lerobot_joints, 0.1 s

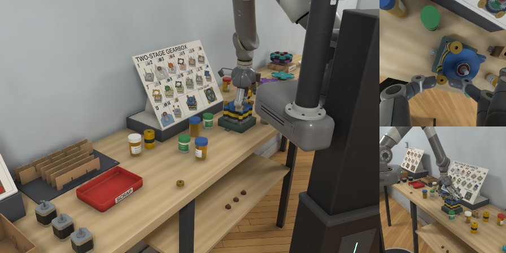R joints -40 41 -39 126 48 28 -10, 502 20 108, 9 -7 -99, 77 -63 11, 24, tips 0 -25 158, 30 125 157, 0 22 160, -30 124 157. Torso joints 894. Base. Camera -662 644 647, 85 -29 -44, -32 -95 1
{"j1.pos": -39.8, "j2.pos": 41.5, "j3.pos": -38.7, "j4.pos": 126.2, "j5.pos": 47.6, "j6.pos": 28.3, "j7.pos": -9.6, "grip.pos": 16, "thumb_x.pos": 0.0, "thumb_y.pos": -25.2, "thumb_z.pos": 158.0, "index_x.pos": 30.3, "index_y.pos": 124.8, "index_z.pos": 156.9, "middle_x.pos": 0.0, "middle_y.pos": 22.4, "middle_z.pos": 160.3, "ring_x.pos": -30.3, "ring_y.pos": 124.5, "ring_z.pos": 157.1, "t1.pos": 894.3, "forward.pos": 0.0, "left.pos": 0.0, "turn_left.pos": 0.0}

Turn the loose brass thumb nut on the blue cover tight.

{"j1.pos": -39.9, "j2.pos": 41.5, "j3.pos": -38.8, "j4.pos": 126.2, "j5.pos": 47.6, "j6.pos": 28.4, "j7.pos": -9.4, "grip.pos": 12, "thumb_x.pos": 0.0, "thumb_y.pos": -21.2, "thumb_z.pos": 158.0, "index_x.pos": 30.3, "index_y.pos": 124.9, "index_z.pos": 157.3, "middle_x.pos": 0.0, "middle_y.pos": 18.4, "middle_z.pos": 160.3, "ring_x.pos": -30.3, "ring_y.pos": 124.8, "ring_z.pos": 156.8, "t1.pos": 894.3, "forward.pos": 0.0, "left.pos": 0.0, "turn_left.pos": 0.0}
